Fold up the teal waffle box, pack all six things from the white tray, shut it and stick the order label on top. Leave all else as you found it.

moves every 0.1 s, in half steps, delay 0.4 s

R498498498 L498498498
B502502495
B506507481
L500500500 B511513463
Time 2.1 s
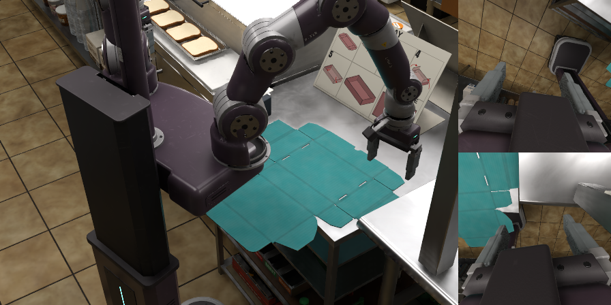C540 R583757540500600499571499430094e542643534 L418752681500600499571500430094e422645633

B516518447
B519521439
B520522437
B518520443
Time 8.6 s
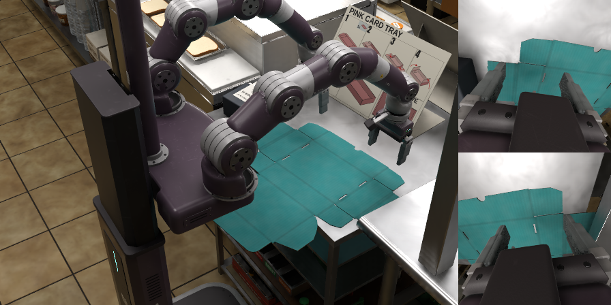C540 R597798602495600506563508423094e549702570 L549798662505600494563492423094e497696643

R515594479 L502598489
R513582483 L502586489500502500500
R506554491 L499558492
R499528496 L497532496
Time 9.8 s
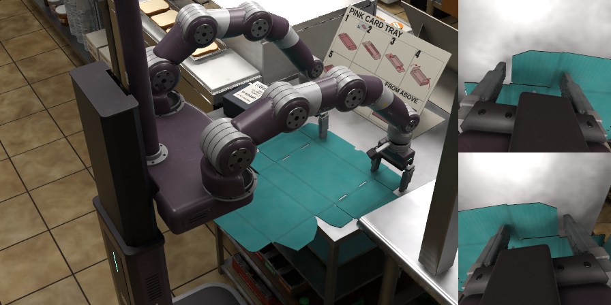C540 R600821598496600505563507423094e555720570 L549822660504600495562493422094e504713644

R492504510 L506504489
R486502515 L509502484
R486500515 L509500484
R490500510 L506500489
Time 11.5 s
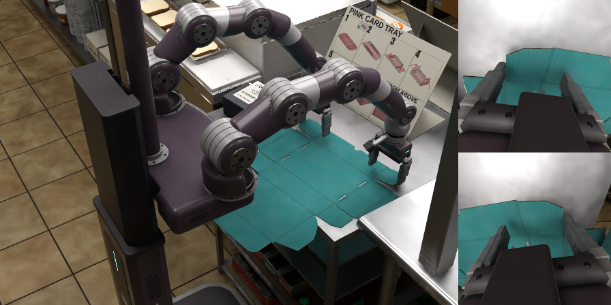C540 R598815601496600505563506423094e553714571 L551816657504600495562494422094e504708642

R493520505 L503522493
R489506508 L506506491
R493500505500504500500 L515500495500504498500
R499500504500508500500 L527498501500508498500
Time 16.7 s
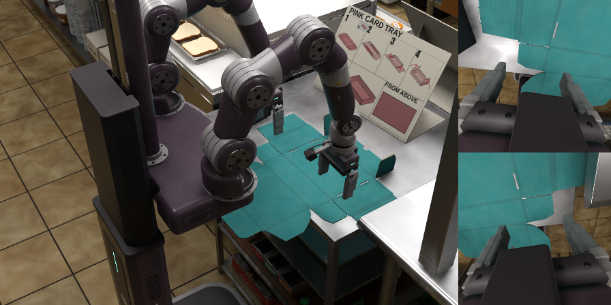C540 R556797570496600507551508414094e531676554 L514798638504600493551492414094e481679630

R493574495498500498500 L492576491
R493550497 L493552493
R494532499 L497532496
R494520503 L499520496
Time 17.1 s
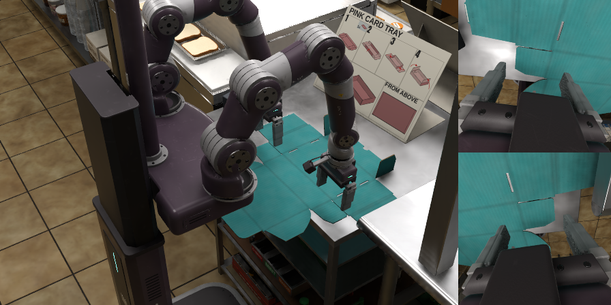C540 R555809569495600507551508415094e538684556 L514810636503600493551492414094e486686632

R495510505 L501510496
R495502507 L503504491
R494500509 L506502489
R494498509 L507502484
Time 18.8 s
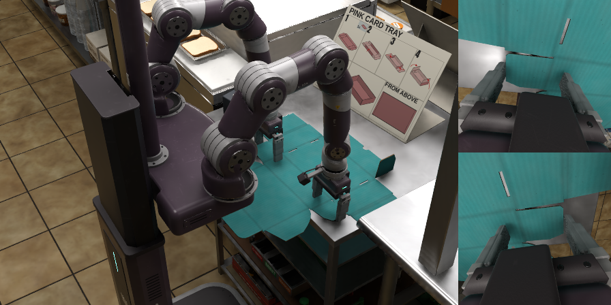C540 R553818571497600505551506414094e540693561 L514819634503600495551494414094e492695631

R502530498 L498532502
R495520505 L503522491
R490508510 L504506489
R490500510502502500500 L508500497500502498500
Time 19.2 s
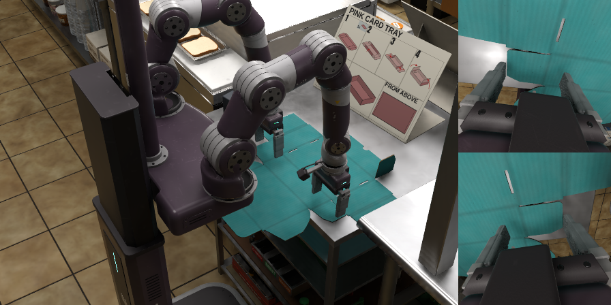C540 R553817571497600506551507414094e541693560 L514818634503600493551493414094e490695632

R486498511502506502500 L513500504498506498500
R480498514502512502500 L521498515498514498500
R477498520502518502500 L531498527497520496500
R472498525503522504500 L535498534497522496500
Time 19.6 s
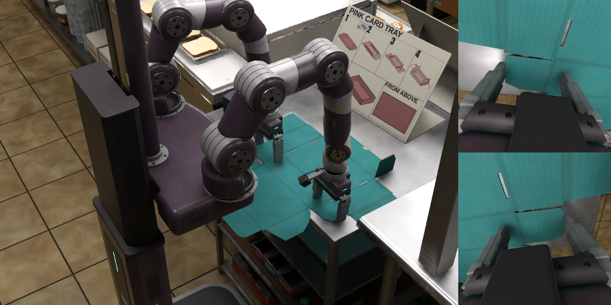C540 R553821571497600506551506414094e540695561 L514822634503600494551493414094e492698631

R469496530503524504500 L533498539497524496500
R464496539505524503500 L530498543495526497500
R464496547504524501500 L525498548495524497500
R463496553504520501500 L517498552498520498500
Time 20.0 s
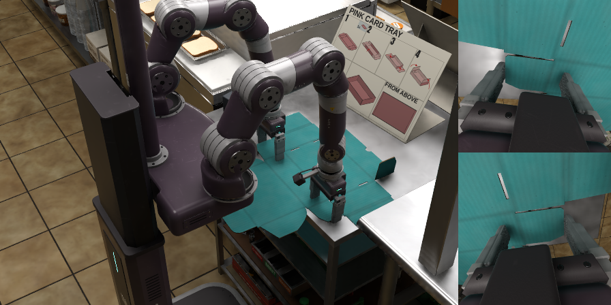C540 R550821573499600505542505409094e538695563 L517822639502600494542494409094e494699635

R465496555505516503500 L509498549498518498500
R472496550505510503500 L499500541498512498500
R479496542504504501500 L491500530
R484496533 L487500519
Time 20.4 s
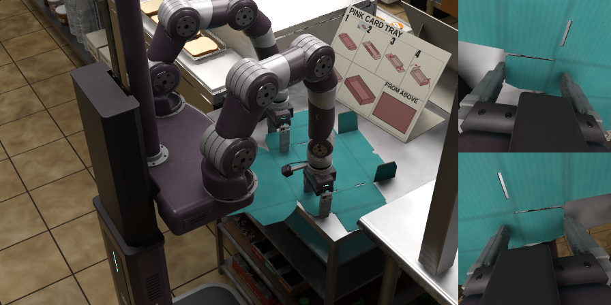C540 R544821578499600506527505404094e533695567 L523822648501600493527493404094e494701640

R490494526504500501500 L489498508
R495484519 L493488497
R497474519 L498478488
R498466523 L500470478
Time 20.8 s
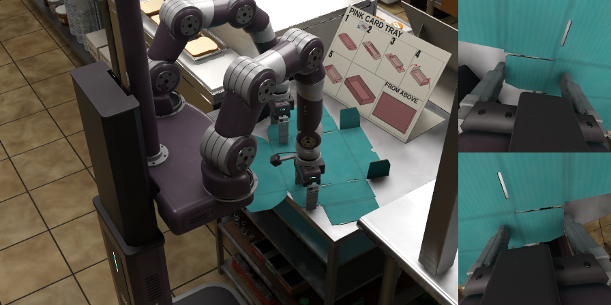C540 R538821587499600506519506402094e528695574 L523822658501600493518493402094e493703646

R499462529506498501494 L501466469496500501494
R499462539506498501500 L501466461
R499462549506498501484 L502472453492500499484
R498468555 L504478453492500499500
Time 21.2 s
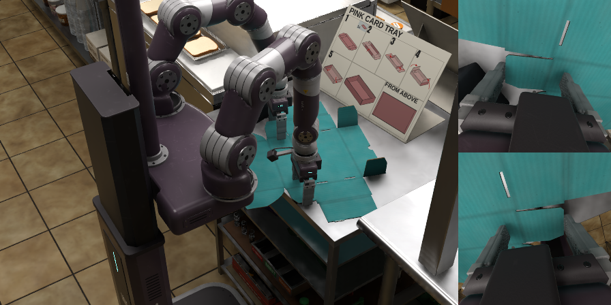C540 R536818590499600505518505402094e527691577 L522818660502600494519494402094e491700645

R500496498500500500500 L501504514502500500500
hold
hold
R500496502 L498496498
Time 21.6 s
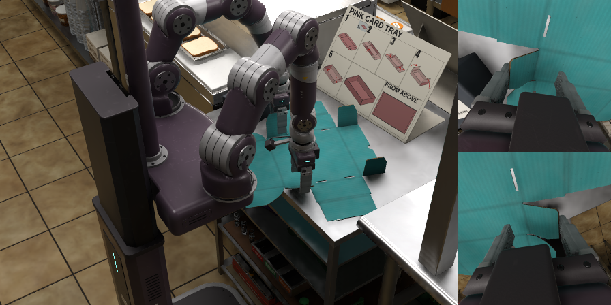C540 R535813593499600505519505402077e527688580 L523811654501600494518494402076e490694640

hold
R500498498500500500503
hold
R502498502502500502500 L496500501498500500500
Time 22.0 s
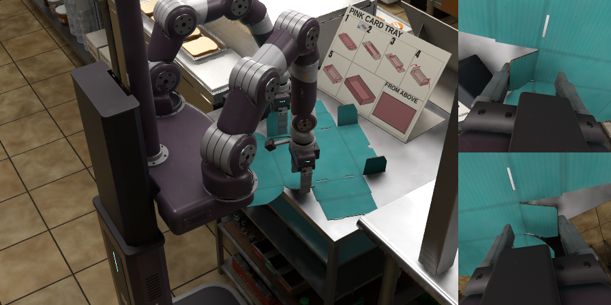C540 R535813592500600504519504402077e527687580 L523812657501600496518496402076e490695642

R505496503505500505496 L494504501496500501500
R505494505503500508500 L496502499
R501494506500500510500 L497500494
R499496508500500512500 L499498492
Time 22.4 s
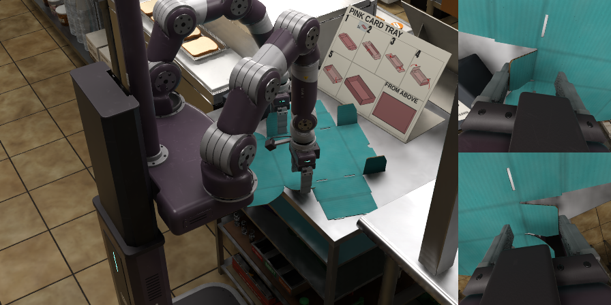C540 R536813592500600504519504402080e527687580 L523812657501600496518495402076e490695642

R499494508501500514500 L500494490
R496490513498500513500 L501490484
R495486517497500509500 L502486477
R494484525 L501486473
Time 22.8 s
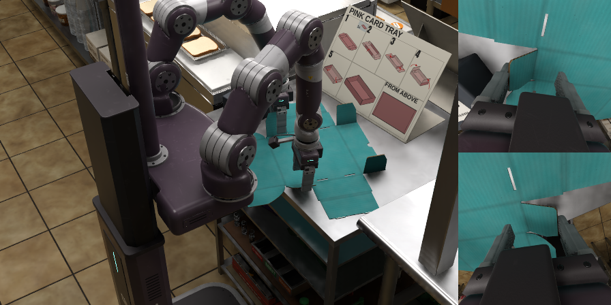C540 R536812593493600505518506402076e530686580 L522812657501600494518494402076e490695643

R493484532502500502484 L504484467498500500484
R492488536506502501500 L505486462494500499500
R495490538513502502480 L505488462489500498484
R494496536517502503500 L505498462483500497500
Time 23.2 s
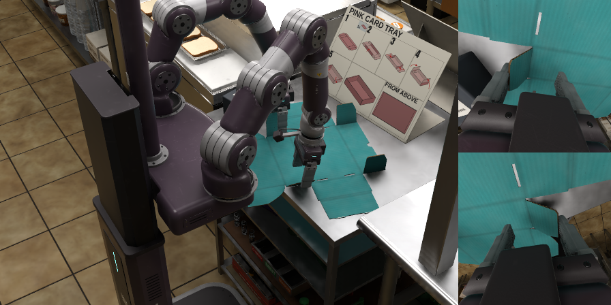C540 R536809596486599503518506402076e530685581 L523810654501600494518494402076e490693640

R492506536521502504490 L507508460477500496490
R492520532523504506500 L506520464475500494500
R494528525523504506496 L505528471477500494495
R497530519521504502500e520534500 L502532479481500495500
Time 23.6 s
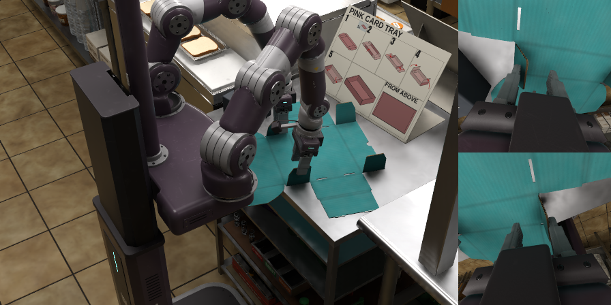C540 R535807603485599507517510402044e528685582 L524808647502600491518491402044e490692638

R498528513514502501500e518530507 L501530486485500497500
R497524507508500501500 L498524490491500497500
R498522502 L499518494496500499504
R498486488496500499500 L497480505504500501500
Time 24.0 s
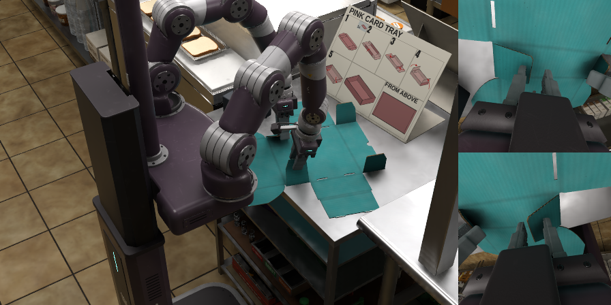C540 R533811610481596523514525404030e530689582 L526812640505597475518474405030e491696639

R499434474489500496509 L495432517513500502506
R506408464484498493500 L497406531519500503500
R513414459484498491514 L503410542519500503514
R537442447484498489500 L520438564517500505500
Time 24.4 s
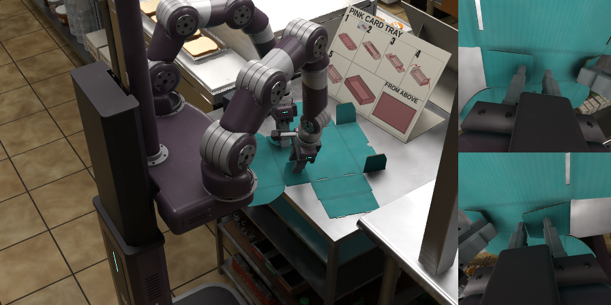C540 R533816612481594529514532406030e532693583 L526818638506595468518467407033e492701641

R565474433485498486514 L538470585517500505515
R582494424485500486500 L550492599515500505500
R584502422487500486513 L551498603515500503513
R579508421490500488500 L546504599513500502500
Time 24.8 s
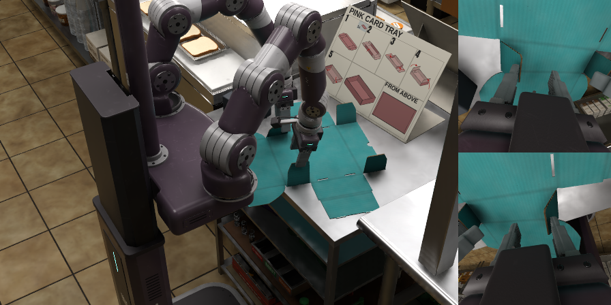C540 R536799605487597520516522404054e527677575 L526800646505598479518479404053e487688640

R573514422492500491513 L542512598510500500513
R571520420 L540520598
R569526423 L538524597
R549520443 L527518568
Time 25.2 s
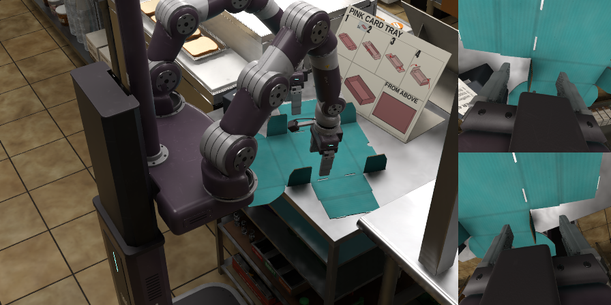C540 R553798590496599511518512402081e534677566 L536799666501599489518489402081e493695648

R519508472 L510508531
hold
L496496501
hold
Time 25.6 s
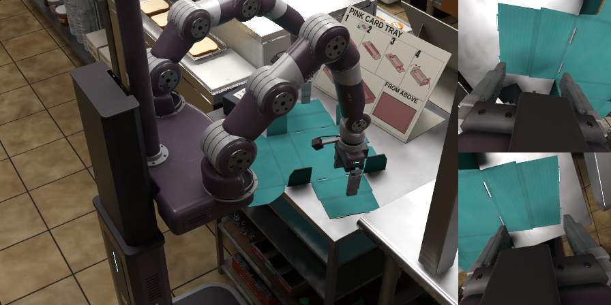C540 R566801576498600509518509402094e542680559 L543802684500600491518491402094e497705656

hold
R500500500
R500502500 L502500500
R500500500
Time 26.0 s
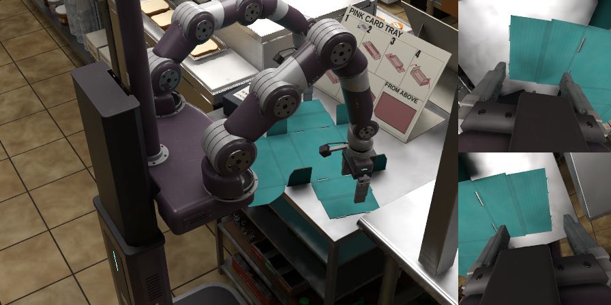C540 R569802572498600508518508402094e543681557 L545803688501600492518492402094e497708658

hold
hold
hold
R498492498e502494502 L498492498e505488503
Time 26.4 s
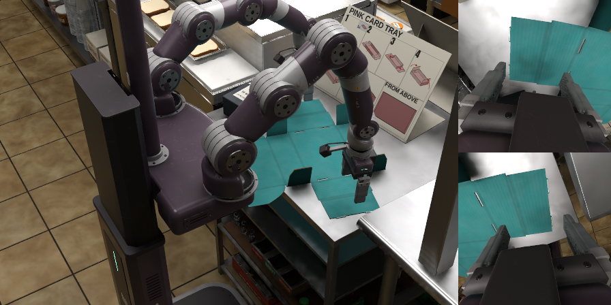C540 R569803573498600508518508402094e544682557 L545804688501600492518492402094e498709658

R498478498e502480502 L498476498e505474503
R498460500e502464502 L498458500e502462502
R498450498e500454500 L498448498e500456500
R498450498e500454500 L498448498e500454500
R500456498e502460502 L498456498e502462502
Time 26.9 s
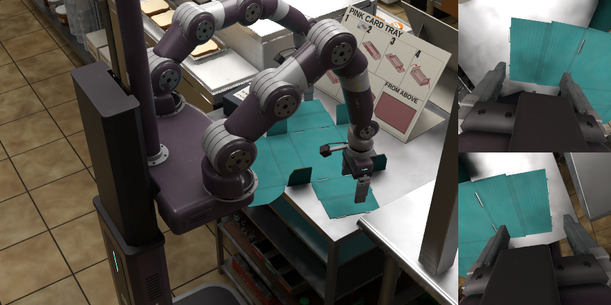C540 R569802573498600508518508402094e544680557 L545803688501600492518492402094e498706658

R500470500e505474503 L500472500e502476502
L500488500
hold
L498498498
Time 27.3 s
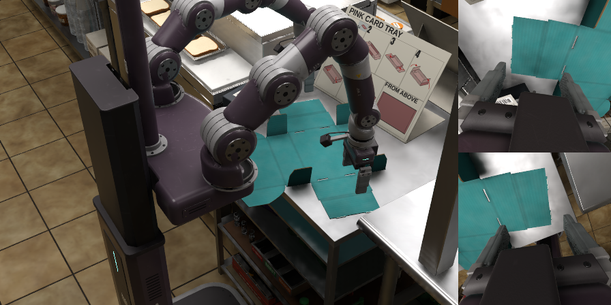C540 R569793573499600508518508402094e543672557 L545794688501600492518492402094e498698658

hold
hold
R498534500 L496532503
R501568504500498500500 L497566507
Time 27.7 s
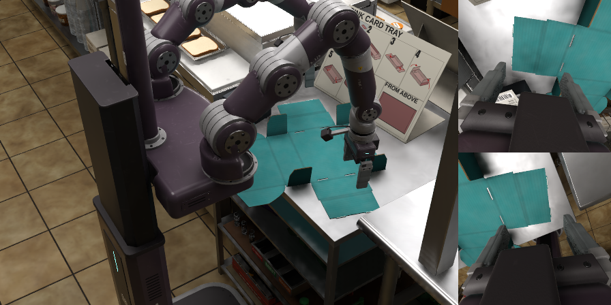C540 R569790573498600508518508402094e544668557 L546791688501600492518492402094e498695658

R501584508 L497586509
R503584508500498498500 L498584511
R501584504 L496582509502498498500
R499578504 L495578507
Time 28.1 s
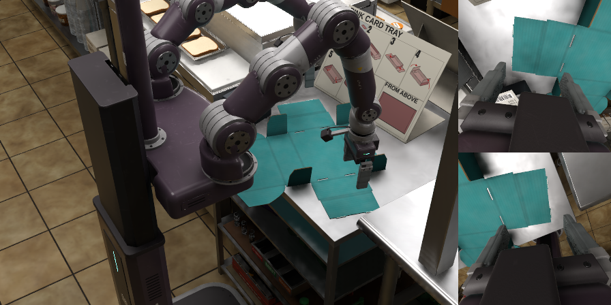C540 R569794573498600508518508402094e547674559 L545795688501600492518492402094e499700659

R498560502500500498500 L496560503
R500540502 L498542498
R498524502 L499526496
R496516503 L499516494
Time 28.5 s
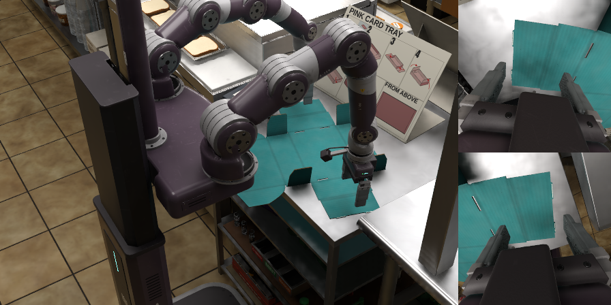C540 R570813575498600508520508402094e554690563 L545813690501600492519492402094e500715662

R497506507 L501506492
R496502509 L500502488
R496502513 L501502486
R501502514 L501502486
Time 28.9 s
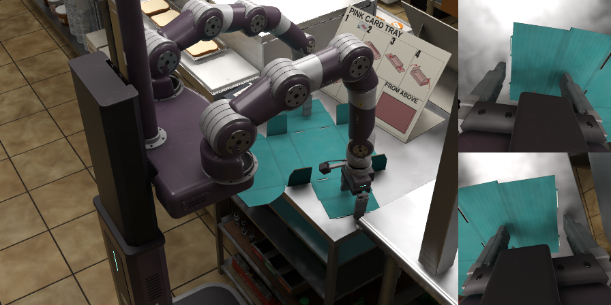C540 R570821576498600508520508402094e555696564 L545822690501600492519492402094e501720662

R502502512502500502500
hold
L499500494
hold
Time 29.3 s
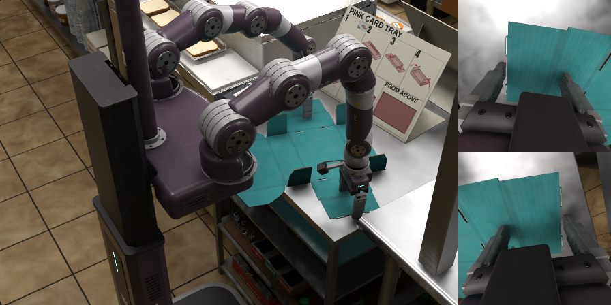C540 R569821577499600507520507402094e555696566 L545822689501600493519493402094e502720661

hold
R503496508 L499496492
R503490508 L498490490
R503482508 L498482490
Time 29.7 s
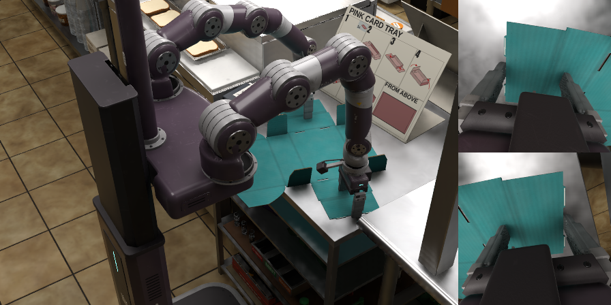C540 R569821577499600506520506402094e555696567 L546822688502600494519494402094e502720660

R501472508 L498474488
R500466510 L498468486
R501464514 L499466482
R499466516 L499468482
R501472514 L499476484
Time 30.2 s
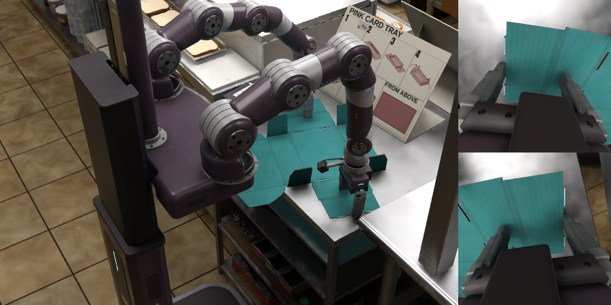C540 R569820577499600506520506402094e554695566 L546820688502600494519494402094e501718660

R502496500 L498498498
R505518483 L495522515
R504534477 L494534521
R505536485 L497536515
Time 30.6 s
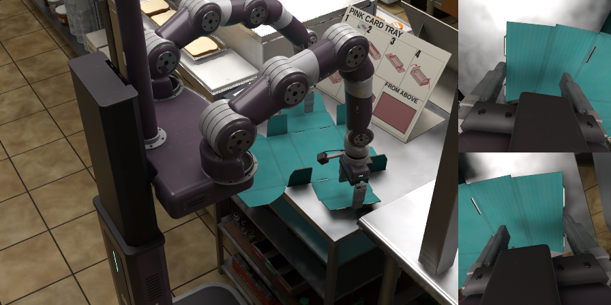C540 R569813579499600506520507402094e552688567 L546813686502600494519494402094e501710659

R501532492 L497530505
R496522499 L498522498
R493510507 L498510490
R494502513 L499502484
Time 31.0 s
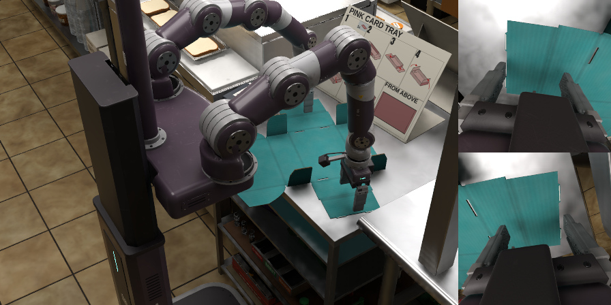C540 R570816577498600507520508402094e554691565 L545817689501600492519492402094e501715661

R496498513 L501498486
R499494508 L501492492
R502486510 L500486490
R502478510 L498478488
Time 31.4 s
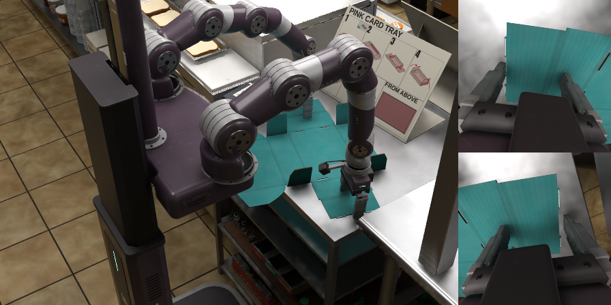C540 R569821577499600507520507402094e555696566 L545822688502600493519492402094e501719661

R498470511 L497472484
R499464514 L499468482
R499456518 L500462478
R498452523 L502456475498500500500
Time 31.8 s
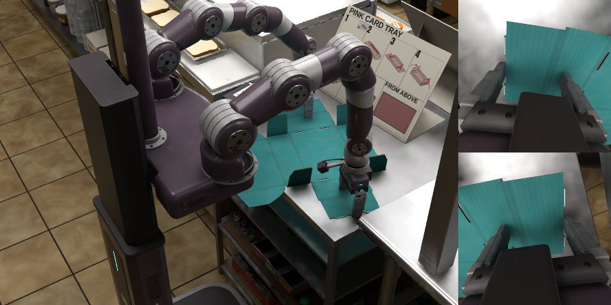C540 R569820577499600506520506402094e554694566 L546820688502600494519494402094e501717660

R497448527500500500500 L503452471
R495448529498500498500 L503448471502500500500
R493450538496500499500 L505448462502500502500
R491462538 L503460461502500502500
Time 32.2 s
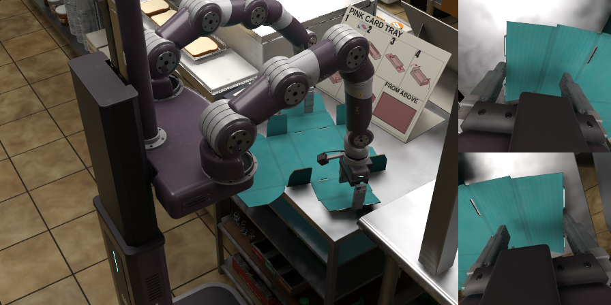C540 R569814579499600506520506402094e552689567 L546814687502600494519494402094e501711659

R497494507 L500492490
R505526471504500501500 L494524525496500501500
R510544454506500501500 L492546544494500499500
R510550454506500501500 L492550544494502499500
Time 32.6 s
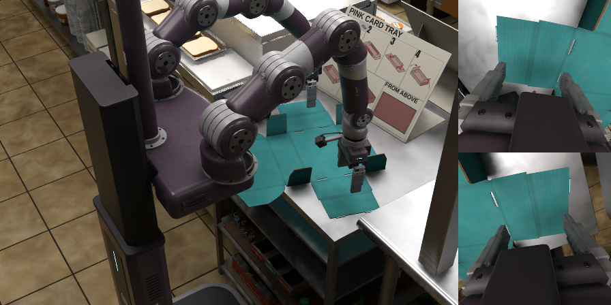C540 R568802586500600504520504402094e545679571 L547803679501600496519496402094e502699653

R504552467 L492552532
R500548480 L493548518500500498500
R496530491 L495530505
L498510500
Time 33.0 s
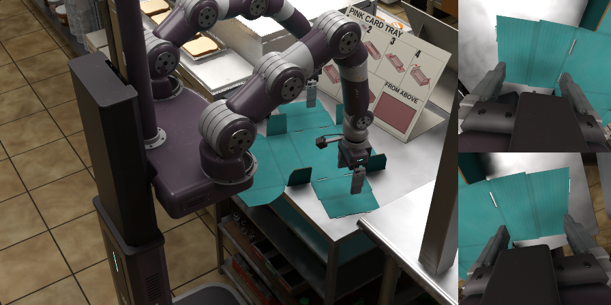C540 R569808581499600507520507402094e551686566 L546808684501600493519493402094e501708658

hold
hold
R498500498
hold
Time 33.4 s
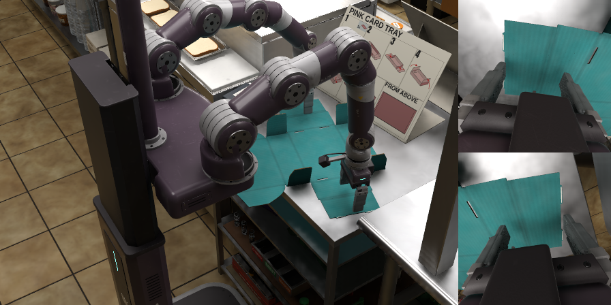C540 R570816578498600508520508402094e554692565 L545817687501600492519492402094e501715660

L498498498
R498498498 L496496499
hold
hold
